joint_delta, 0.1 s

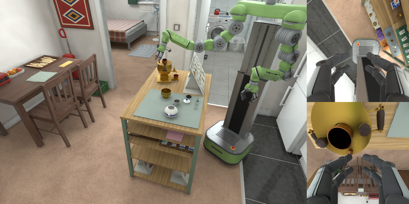R joints 49 37 28 50 138 117 57, 497 -697 1112, 18 -28 -94, 83 56 -1, 24, tips 19 -21 147, 18 20 146, -18 20 147, -18 -19 147. L joints -21 -30 1 139 126 140 -123, 237 133 935, 0 0 -100, 0 -100 0, 40, tips 18 28 146, 18 -28 146, -18 -28 146, -18 28 146. Torso joints 844. Base. Camera 1596 585 1794, -51 -63 -58, -77 63 -2

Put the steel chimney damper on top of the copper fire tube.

R450457532526448551517507t500498500i500503500m500504500r500497500 L501500500500501500499499t500500500i500500500m500500500r500500500 B500500500
